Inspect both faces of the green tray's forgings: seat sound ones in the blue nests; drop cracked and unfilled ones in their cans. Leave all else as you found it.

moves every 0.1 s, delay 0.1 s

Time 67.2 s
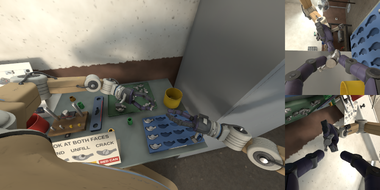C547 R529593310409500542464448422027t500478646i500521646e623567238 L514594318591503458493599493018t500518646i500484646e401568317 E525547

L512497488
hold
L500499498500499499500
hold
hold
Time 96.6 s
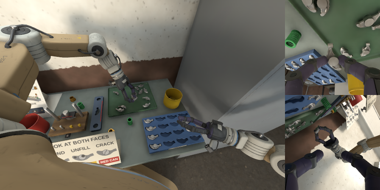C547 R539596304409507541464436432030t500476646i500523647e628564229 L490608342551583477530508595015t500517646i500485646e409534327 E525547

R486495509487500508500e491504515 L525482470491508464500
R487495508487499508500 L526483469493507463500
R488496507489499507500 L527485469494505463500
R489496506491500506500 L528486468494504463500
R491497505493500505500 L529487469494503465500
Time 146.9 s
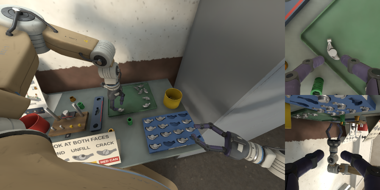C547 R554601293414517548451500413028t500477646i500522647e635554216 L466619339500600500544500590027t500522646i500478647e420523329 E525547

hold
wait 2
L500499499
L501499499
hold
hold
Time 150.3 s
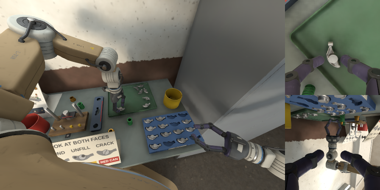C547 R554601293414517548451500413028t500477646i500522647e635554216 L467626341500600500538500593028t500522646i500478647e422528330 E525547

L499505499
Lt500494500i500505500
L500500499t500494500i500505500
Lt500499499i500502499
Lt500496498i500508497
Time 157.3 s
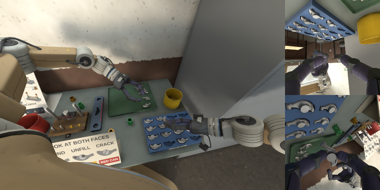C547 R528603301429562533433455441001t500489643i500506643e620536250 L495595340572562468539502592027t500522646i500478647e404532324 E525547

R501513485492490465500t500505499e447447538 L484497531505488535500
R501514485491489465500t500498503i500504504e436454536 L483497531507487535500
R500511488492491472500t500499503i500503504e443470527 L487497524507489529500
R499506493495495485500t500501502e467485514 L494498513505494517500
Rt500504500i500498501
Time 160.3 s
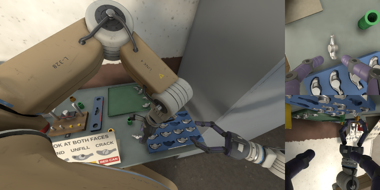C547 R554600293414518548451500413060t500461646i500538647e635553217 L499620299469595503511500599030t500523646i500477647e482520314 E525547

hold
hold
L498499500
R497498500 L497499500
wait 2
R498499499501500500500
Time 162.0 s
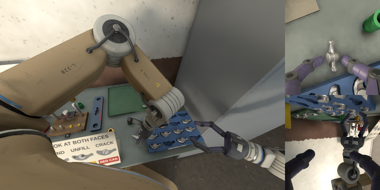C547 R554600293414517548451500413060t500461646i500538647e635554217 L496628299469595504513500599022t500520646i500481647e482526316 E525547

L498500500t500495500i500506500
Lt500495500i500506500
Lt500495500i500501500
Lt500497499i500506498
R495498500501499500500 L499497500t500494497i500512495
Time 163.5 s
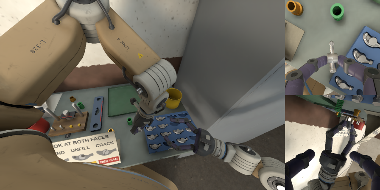C547 R526600295410503542460530413060t500461646i500538647e625565234 L497610302484599502584512554012t500515645i500486646e468508318 E525547

R476498503507499500500 L501476505493549493500i500515494
R478499503505499500500 L501478505494547493500
R483499502504500499500 L501479504495546493500
R487498502502500499500 L500482503497540494500
R489498502502500500500 L500486502498530495500
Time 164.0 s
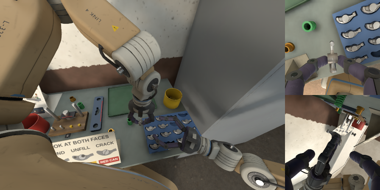C547 R516599297409500542461537416060t500461646i500538647e620570239 L498600304497600500597503475012t500515645i500486646e456499318 E525547

R492499502 L500491501499519497500
R495499500 L500495500
hold
L499499499500500500500
L499499499
hold
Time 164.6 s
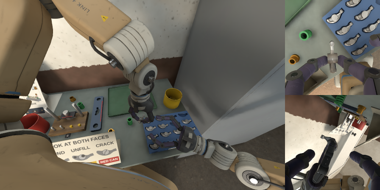C547 R514599298409500542461538416060t500461646i500538647e619571241 L499597305500600500591500459012t500515645i500486646e453498318 E525547

hold
hold
R500499499 L500499499
R501499499
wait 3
R490501504501498502500
R482502508502496503500
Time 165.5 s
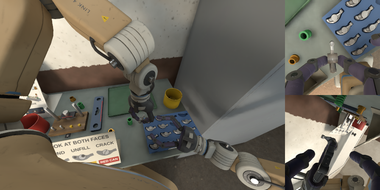C547 R514599298409499542461538416060t500461646i500538647e617572241 L499597305500600500591500459012t500515645i500486646e454498318 E525547

R477501510502497503500
R476499509
R479498507e485503514
R484498505 Le501498498
R489498504
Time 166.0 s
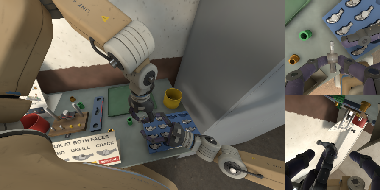C547 R504600302408495538463539415060t500461646i500538647e609575248 L499597305500600500591500459012t500515645i500486646e454498317 E525547

R493499502
R495499501
R497499500
hold
R499499499
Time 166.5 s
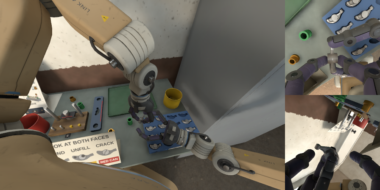C547 R501600304408495538463538415060t500461646i500538647e607576250 L499597305500600500591500459012t500515645i500486646e454497317 E525547

Rt500505500i500495500
hold
Rt500505500i500495500
Rt500506500i500495500
Rt500506500i500495500
Rt500506500i500494500
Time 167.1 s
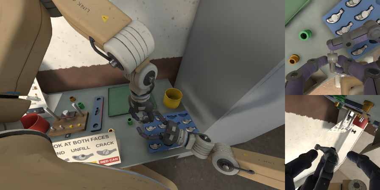C547 R501600304408495538463538415045t500470647i500531647e607576250 L499597305500600500591500459012t500515645i500486646e454497317 E525547

Rt500506500i500494500
Rt500506500i500494500
Rt500506500i500494500
Rt500506500i500494500
Rt500503500i500494500
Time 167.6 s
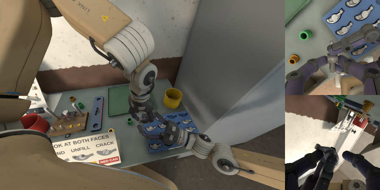C547 R501600304408495538463538415029t500478647i500523647e607576250 L499597305500600500591500459012t500515645i500486646e454497317 E525547

Rt500500499i500494500
Ri500494499
Ri500494500
Ri500499500
Rt500505499i500495498
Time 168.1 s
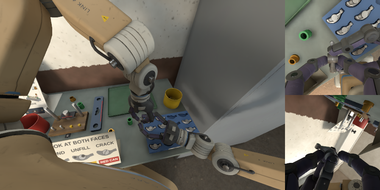C547 R501600304408495538463538415022t500478646i500516647e607576250 L499597305500600500591500459012t500515645i500486646e454497317 E525547

Rt500507498i500493497
hold
hold
Rt500505499i500493498
hold
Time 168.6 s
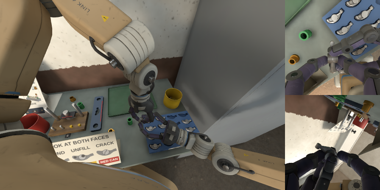C547 R501600304408495538463539415019t500480646i500515647e607576250 L499597305500600500591500459012t500515645i500486646e454497317 E525547

hold
Lt500495498i500508497
Lt500501500i500501500
Lt500502500i500498500
Lt500504500i500496500
Lt500508500i500491500
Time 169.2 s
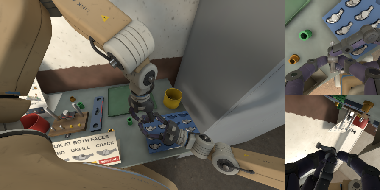C547 R501600304408495538463538415018t500480646i500515647e607576250 L499597305500600500591500459016t500517645i500484647e454497317 E525547

Ri500492497
Rt500504499 Li500494500
Ri500494498 Lt500501501i500498500
hold
L500498498
L500493498
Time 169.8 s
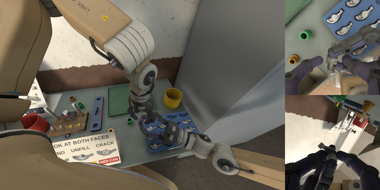C547 R501600304408495538463538415015t500482646i500513646e607576250 L499597305500600500591500459031t500524646i500476647e454497317 E525547

L499485499
L498479500
L497477500
L489477503
L475479509
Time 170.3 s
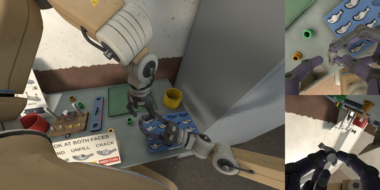C547 R501600304408495538463538415015t500482646i500513646e607576250 L498589305500600500591500459031t500524646i500476647e448492315 E525547

L462483515
L455486518e451497498
L458489516e456499496
L469493511e468501496
L480495507
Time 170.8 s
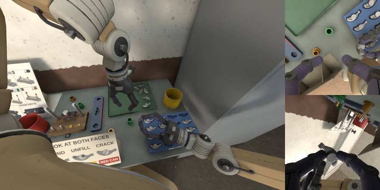C547 R501600304408495538463538415015t500482646i500513646e608576250 L478582313501600500591499459031t500524646i500476647e426491313 E525547

hold
hold
hold
hold
hold
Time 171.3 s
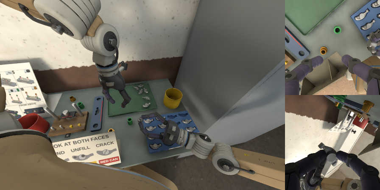C547 R501599304408495538463538415015t500482646i500513646e607576250 L476581314500600500591500459031t500524646i500476647e424491312 E525547

hold
hold
R504499497496500496500
R508500496491499491500
R514502494486498485500t500505499i500493498
R518503492481498479500
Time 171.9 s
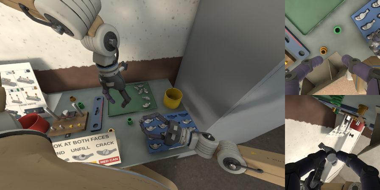C547 R505601302408515536470531410015t500482646i500513646e612568251 L476581314500600500591500459031t500524646i500476647e424491312 E525547

R520504491478498476500t500506498i500492497
R521504491476499473500t500507497i500490496e503434516
R522505491475500472500t500508497i500488495e490433520
R522506491475501471500t500508497i500486495e481435520
R521507491476501472500t500509496i500485493e471445520
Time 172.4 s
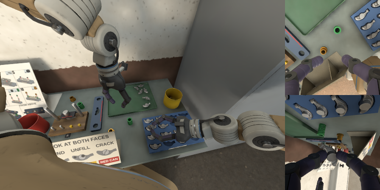C547 R515605298424562521478505403014t500483646i500513646e612537258 L476581314500600500591500459031t500524646i500476647e424491312 E525547

R522507491476502471500i500485494
R521509491477503470500
R520510492478504470500i500486494
R519510492479504471500
R517511492481504473500
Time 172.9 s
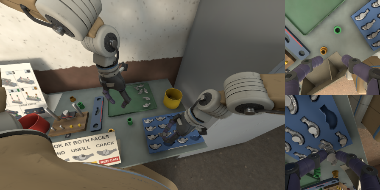C547 R528613293470595490466479408013t500483645i500512646e591519267 L476582314500600500591500459031t500524646i500476647e424491313 E525547

R512511493486503480500
R507509495492501487500
R504506496496500493500t500508497i500489495
Rt500504499i500493498
Rt500503499i500495498
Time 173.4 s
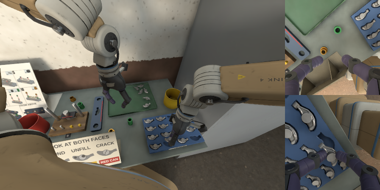C547 R532616291486597480461476411014t500482645i500513646e577519271 L476581314500600500591500459031t500524646i500476647e424491312 E525547

hold
R500499499
R502503500499499499500
R504507500498497499500
R502510499
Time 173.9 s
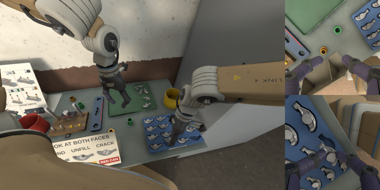C547 R532618291487597478462475411014t500482646i500513646e575520272 L476581314500600500591500459031t500524646i500476647e424491312 E525547

R500511497
R499510496
R500507496t500503499i500496499
R500504497t500501500i500499500
R500502498t500499500i500501500
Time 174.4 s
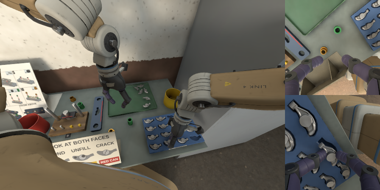C547 R532623290487597477463474411014t500482646i500513646e575524272 L476581314500600500591500459031t500524646i500476647e424491312 E525547

Rt500496500i500504500
Rt500492500i500510500
Rt500496500i500509500
Ri500507500
Rt500499501
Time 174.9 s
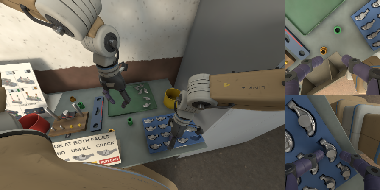C547 R532623290487597478463474411029t500477645i500522646e575524273 L476581314500600500591500459031t500524646i500476647e424491312 E525547

hold
R501499498
Rt500498501
hold
hold
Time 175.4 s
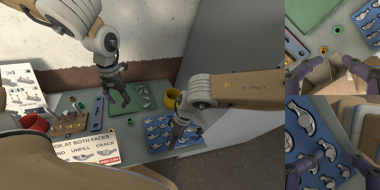C547 R532623290487597478463475411030t500477646i500523646e575524273 L476581314500600500591500459031t500524646i500476647e424491313 E525547

hold
hold
hold
Rt500498500
R501500498
hold
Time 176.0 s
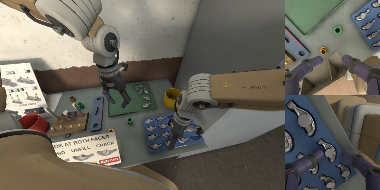C547 R532623290487597478463475411030t500476646i500523646e575524273 L476581314500600500591500459031t500524646i500476647e424491312 E525547

hold
hold
Rt500498501
hold
hold
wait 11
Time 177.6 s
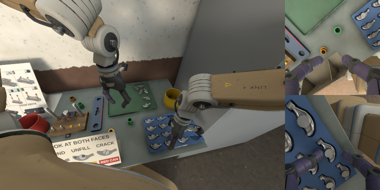C547 R532623290488597478463475411031t500476646i500523646e575524272 L476581314500600500591500459031t500524646i500476647e424491313 E525547

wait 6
Rt500499500
hold
hold
Rt500499501
hold
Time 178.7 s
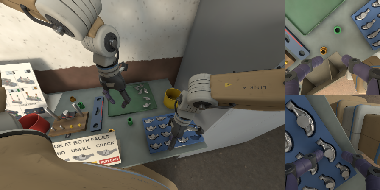C547 R532623290488597478463475411030t500476646i500523646e575524272 L476581314500600500591500459031t500524646i500476647e424491312 E525547

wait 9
Rt500499500
hold
hold
hold
hold
hold
hold
hold
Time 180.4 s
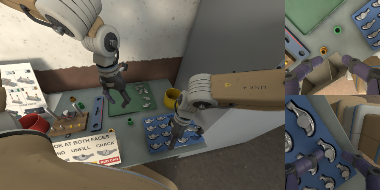C547 R532623290488597478463475411030t500476646i500523646e575524272 L476581314500600500591500459031t500524646i500476647e424491312 E525547

hold
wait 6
Rt500498501 L505502504500493500500t500498499i500502499
L509507511500485500500t500494498i500507498
L514513520500475500500t500497499i500503499
L519517527501468500500t500495499i500507498
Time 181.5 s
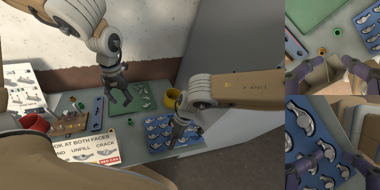C547 R532623291488597478463475411030t500476646i500523646e575524273 L478584318500600499596500472024t500520645i500480645e428493316 E525547

L522521531501462500500t500502501i500498501
L524523534501458500500
L524524535501457500500
L524525535501456500500e530523512
L524525535502456499500
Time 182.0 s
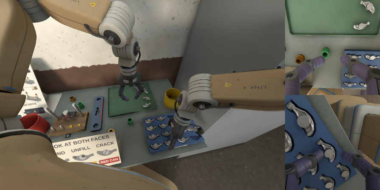C547 R532623290488597478463475411030t500476646i500523646e575524272 L489596335499600499591501541026t500522646i500479646e443504323 E525547

Rt500498500 L524525535502457499500
L525526536501456500500
L524526535501458500500
L523526532502460500500
L520524528502465499500
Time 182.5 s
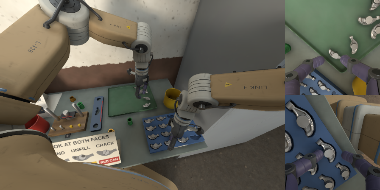C547 R532623290488597478463475411030t500476646i500523646e575523272 L501610353499600499537501593027t500522646i500479646e460520326 E525547

L515520520501474499500
L510516513501482499500
Rt500499501 L505508506
L502502501501497500500
hold
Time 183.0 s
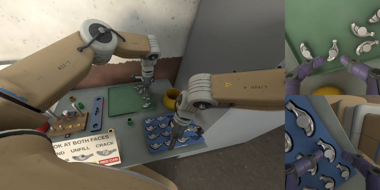C547 R532623290488597478463475411031t500476646i500523646e575523272 L507618362500600499504501600027t500522646i500479646e469530325 E525547

L500498498
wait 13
Rt500499500
hold
hold
hold
hold
hold
hold
hold
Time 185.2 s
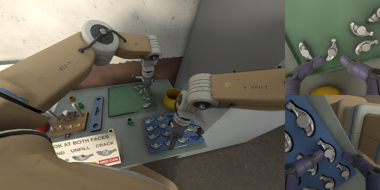C547 R532623290488597478463475411030t500477646i500523646e575523272 L507618362500600500503500600027t500522646i500479646e469530325 E525547

hold
hold
hold
hold
Rt500499501
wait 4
L500507498
L500514499
L500516499
L499514499
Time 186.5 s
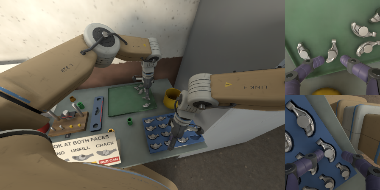C547 R532623290488597478463475411030t500477646i500523646e575523272 L507622362500600499503501600027t500522646i500479646e470534324 E525547

Rt500498500 L499510498501500500500
L499507498t500495500i500504500
L500503498
L500502498t500495500i500504500
Lt500495500i500504500
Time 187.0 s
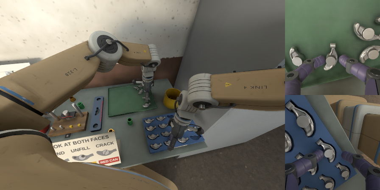C547 R532623290488597478463475411030t500476646i500523646e575523272 L507627362500600500503500600020t500518646i500481646e471536324 E525547

Lt500499500i500501500
Lt500496499i500507498
Lt500493496i500513495
Lt500490496i500516494
Lt500490496
L498498497t500489496i500516494
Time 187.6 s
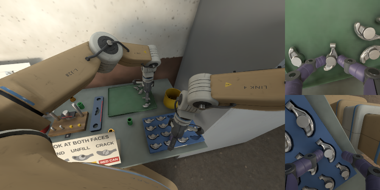C547 R532623290488597478463475411030t500476646i500523646e575523272 L507627362500600500503500600016t500516645i500483646e471536324 E525547

Li500515494
Lt500490496
hold
hold
Rt500499501
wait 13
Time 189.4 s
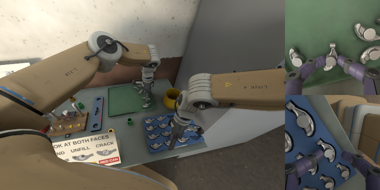C547 R532623290488597478463475411030t500476646i500523646e575523272 L507627362500600500503500600015t500515645i500483646e470536325 E525547

Rt500498500
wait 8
R500492498 L499489497
R501485498501500502500t500499500 L499480497500500499500
R506481498505502507500t500501500e526486491 L499475496497500497500
R511482499510503512500 L498475493493500494500
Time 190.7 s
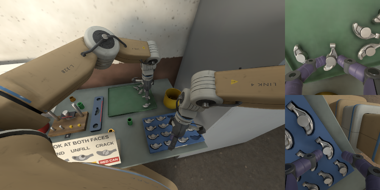C547 R533618290484597481463476410032t500475646i500523646e580520270 L507622362502600499503501600015t500515645i500483646e468532325 E525547

R517482498515505519500 L498473491490500490500
R519482498518506523500 L498474489487500487500
R521483498520507526500 L498473489485500485500
R521484498520507527500 L498473488484500484500
R521486498520507528500 L497473487484500483500
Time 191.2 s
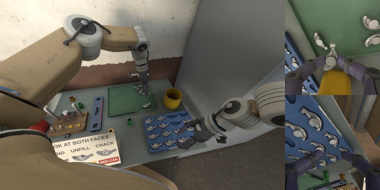C547 R541610291447584513460489409030t500476646i500523646e617524251 L507608357524594477506522597015t500515645i500483646e455527329 E525547

R521487499519506528500 L496474487484500483500
R520489500519506528500e537543440 L497476488484500484500
R520489501519506529500e525543445 L498478489485500486500
R519490501518505527500e514539457 L498481490487500488500
R518492500516504524500e506534470 L497484491489500489500
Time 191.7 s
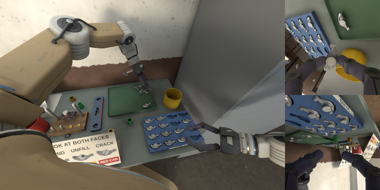C547 R550603292418540541454498411030t500476646i500523646e635545222 L507596352547576455514544589015t500515645i500483646e446528331 E525547

R513494500513503519500 L497487492492500491500
R508497499509502513500 L498491493494500493500
R503498499505501507500 L498494495496500496500e504505500
hold
hold
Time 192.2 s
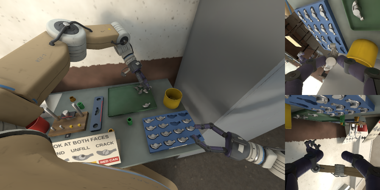C547 R555601293414517548451501413030t500476646i500523646e635553216 L506592350554566448519550584015t500515645i500483646e444530332 E525547

R499498499
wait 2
R498499500
R497498500
R498498500
hold
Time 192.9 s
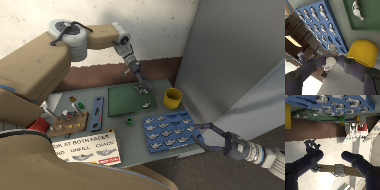C547 R554600293414517548451500413030t500476646i500523646e635553216 L506592350554566448519550584015t500515645i500483646e445530332 E525547

hold
hold
B499501507
B497504520
B495506535
B494509549
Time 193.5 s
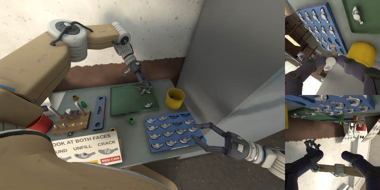C547 R554601293414517548451500413030t500476646i500523646e634553217 L506592350554566448519550584015t500515645i500483646e444530332 E525547

B492511561
B491513570
B490513574
B490513577
B489513575
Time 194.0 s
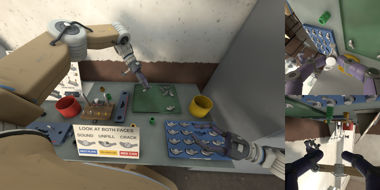C547 R554600293414517548451501413030t500476646i500523646e636553213 L506592350554566448519550584015t500515645i500483646e448530333 E525547

B490512567
B492511561
B494508547
B496506535
B498503518
